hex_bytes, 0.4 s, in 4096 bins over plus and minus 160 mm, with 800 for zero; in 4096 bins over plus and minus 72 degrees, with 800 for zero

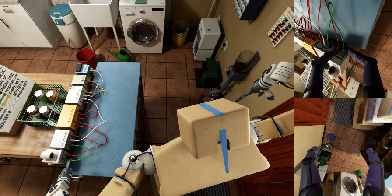R 577 811 433, 0 100 0, -97 0 -24, 126, tips 0 -74 146, 0 74 147. L -479 964 74, -27 80 53, -5 54 -84, 25, tips 0 21 146, 0 -20 146. Base. Camera 1077, -3 88 48, 100 3 0

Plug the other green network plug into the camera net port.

7F57E880B800800800000800800800800800800A606F35F771780184D91180089B80180075E801800800800
